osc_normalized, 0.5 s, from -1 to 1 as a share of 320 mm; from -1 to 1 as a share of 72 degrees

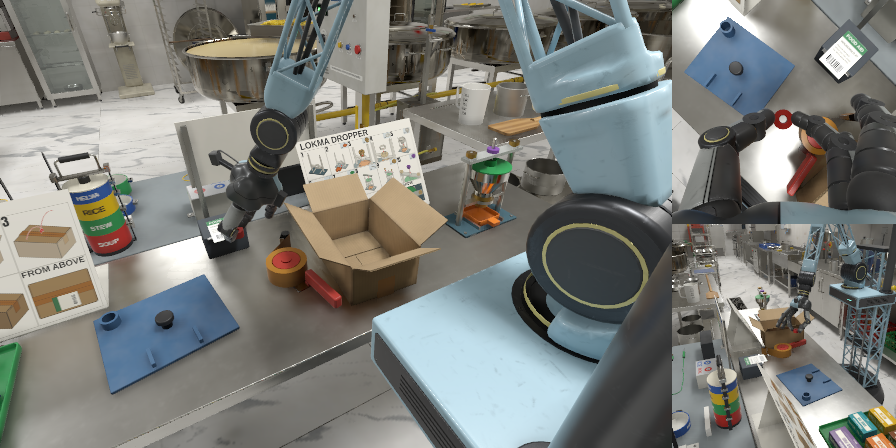R 607 300 1021, 36 32 -87, 68 -74 1, 21, tips 0 -24 176, 30 95 176, 0 20 177, -30 95 176. Camera -86 406 1470, 74 -37 -56, -46 -89 -3

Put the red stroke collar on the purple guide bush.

[-0.007, -0.432, 0.115, 0.003, -0.001, -0.216, 0.92, 0.000, 0.000, 0.000, 0.000, 0.000, 0.000, 0.000, 0.000, 0.000, 0.000, 0.000, 0.000]
